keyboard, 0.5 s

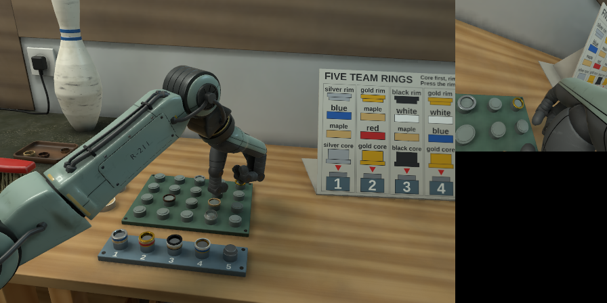R 27 364 596, 0 100 -1, 73 0 69, 19, tips 22 30 129, 23 83 130, 8 53 89, -13 48 80. Camera 414, 2 42 91, 100 -4 0

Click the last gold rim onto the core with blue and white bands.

> d19 f7 w60
